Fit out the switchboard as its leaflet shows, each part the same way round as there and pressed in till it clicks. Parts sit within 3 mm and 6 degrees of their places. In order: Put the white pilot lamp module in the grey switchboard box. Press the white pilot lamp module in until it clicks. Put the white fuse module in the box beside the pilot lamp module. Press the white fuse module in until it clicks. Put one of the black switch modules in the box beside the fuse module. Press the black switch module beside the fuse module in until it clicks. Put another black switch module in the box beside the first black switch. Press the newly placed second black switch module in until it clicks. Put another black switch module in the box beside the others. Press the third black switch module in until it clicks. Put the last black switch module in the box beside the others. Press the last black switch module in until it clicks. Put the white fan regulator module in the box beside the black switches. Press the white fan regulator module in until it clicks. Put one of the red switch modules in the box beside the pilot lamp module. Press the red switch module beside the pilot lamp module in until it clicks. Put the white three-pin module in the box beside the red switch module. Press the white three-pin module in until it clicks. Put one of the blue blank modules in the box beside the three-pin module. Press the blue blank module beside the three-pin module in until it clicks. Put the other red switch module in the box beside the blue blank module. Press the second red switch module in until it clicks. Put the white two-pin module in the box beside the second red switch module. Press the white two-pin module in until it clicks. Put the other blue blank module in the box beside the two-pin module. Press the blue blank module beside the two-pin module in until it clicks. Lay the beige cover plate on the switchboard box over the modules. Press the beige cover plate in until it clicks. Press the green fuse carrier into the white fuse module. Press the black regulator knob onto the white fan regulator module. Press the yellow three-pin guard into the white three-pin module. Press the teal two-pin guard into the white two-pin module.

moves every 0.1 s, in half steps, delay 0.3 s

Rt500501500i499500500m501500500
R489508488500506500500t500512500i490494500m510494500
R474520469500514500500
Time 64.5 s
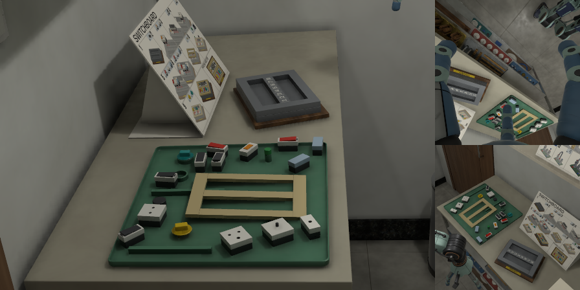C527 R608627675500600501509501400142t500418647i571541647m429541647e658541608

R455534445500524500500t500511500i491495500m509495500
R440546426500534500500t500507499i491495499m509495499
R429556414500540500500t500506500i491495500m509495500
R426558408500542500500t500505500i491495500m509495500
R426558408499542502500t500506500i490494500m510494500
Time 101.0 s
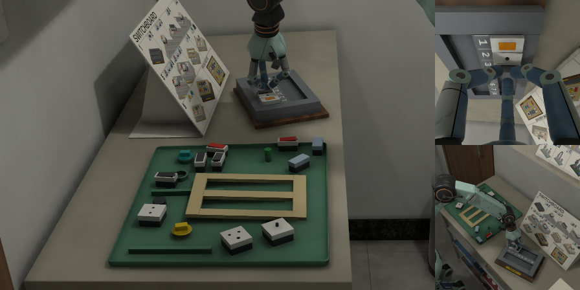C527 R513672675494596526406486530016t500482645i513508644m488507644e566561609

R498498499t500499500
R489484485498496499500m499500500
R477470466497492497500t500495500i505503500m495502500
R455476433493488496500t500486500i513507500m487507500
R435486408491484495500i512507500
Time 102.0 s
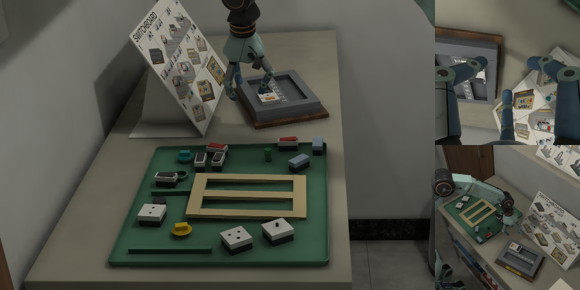C527 R498666652496598518402493517064t500460647i535520647m465520647e563559601

R425502391487478497500
R425502391486478498500
R425502391487480499500
R424504390487478499500
R424508393487478499500
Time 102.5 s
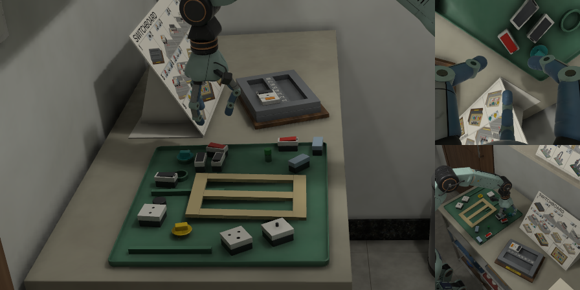C527 R477667622497600506400498497066t500459647i535520647m464520647e553565593

R428520400487480499500
R438534410489484501500
R458544439490488502500
R480544469
R492528491
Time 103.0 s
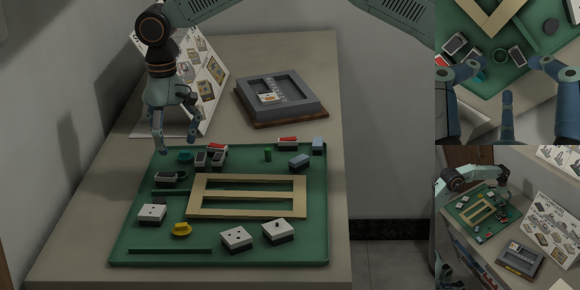C527 R457670592499600495402498478066t500459647i535520647m464520647e540578584

hold
hold
hold
R500510503
R500522506
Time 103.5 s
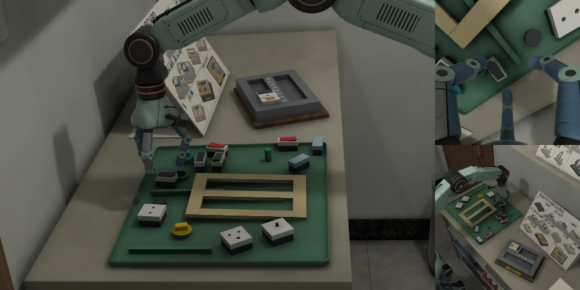C527 R452677586498600492403496475066t500459647i535520647m464520647e535587581

R502528504500500503500
R500530503
R499526502
R500524500t500506500i495497500m506497500
R500512500t500512500i490494500m511494500
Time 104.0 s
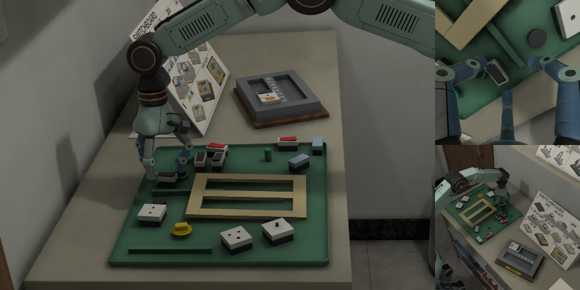C527 R452682587497600492403495475066t500459647i535520647m464520647e535588582

Rt500512500i490494500m511494500
Rt500502499i497499499m503498499
Rt500503498i496498498m505495497
Rt500507497i494496497m509492495
R500496500t500509497i492495497m510492496
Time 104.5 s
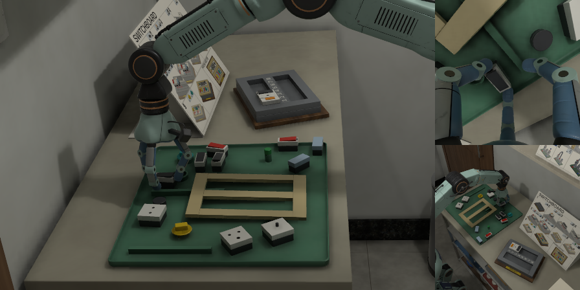C527 R452685587497600492403495475049t500468647i527515647m471518648e534590582

R500470500t500510497i493496498m509492497
R503442505500504500500t500510497m508490497
R521426534500526497500
R538428568502550494500t500509498m507489497
R551446596502570494500
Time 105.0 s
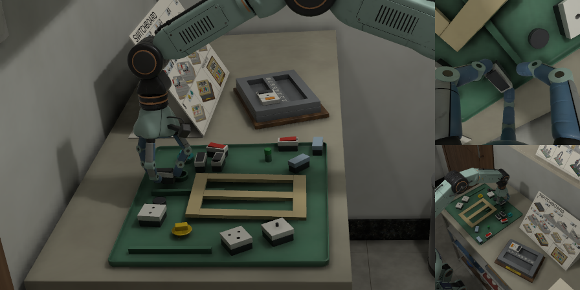C527 R452681587497600492403495475042t500468646i519511643m474519646e534589582

R561474607502582494500
R565490613504586493500
R567496618505588494500m507488497
R565500616505588497500
R565500613505586497500
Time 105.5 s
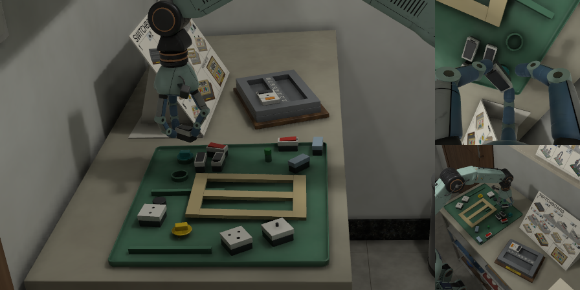C527 R465667609497600495405499533041t500468646i518511643m473519646e544575589

R565500613505586497500
R565500613504588498500
R562498614504588501500
R565500616504588501500
R565500616504588501500
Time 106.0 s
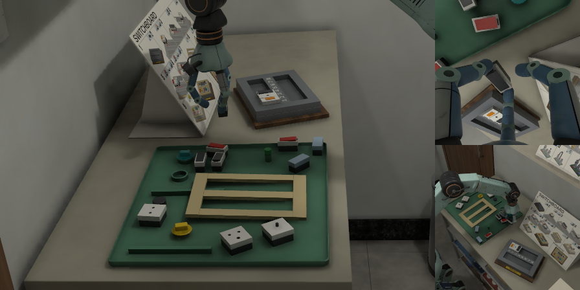C527 R483667641498600501461498592041t500468646i518511643m473518646e553569601

R565500613506586502500m507487496
R564504612506584502500
R558508604506578502500
R545514579505560504500
R529518549503538503500
